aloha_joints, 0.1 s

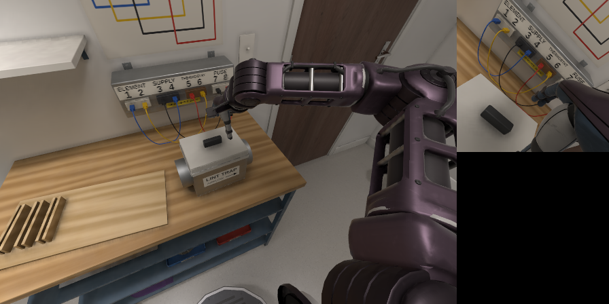R joints 109 54 -100 120 64 -70 67, 513 -151 253, 9 0 -100, 99 9 9, 81, tips 13 -10 103, 20 87 105, 6 89 105, -8 33 53, -18 32 49. Torso joints 700. Base. Camera 127 -28 571, 64 -23 -73, -34 -94 0
[1.894, 0.947, -1.746, 2.095, 1.109, -1.215, 1.163, 1.00, 0.013, -0.010, 0.103, 0.020, 0.087, 0.105, 0.006, 0.089, 0.105, -0.008, 0.033, 0.053, -0.018, 0.032, 0.049, 0.700, 0.000, 0.000, 0.000]

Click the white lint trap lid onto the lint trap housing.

[1.929, 1.141, -1.742, 2.258, 1.029, -1.192, 1.151, 1.00, 0.013, -0.011, 0.103, 0.020, 0.089, 0.104, 0.006, 0.090, 0.105, -0.008, 0.033, 0.055, -0.017, 0.033, 0.049, 0.700, 0.000, 0.000, 0.000]
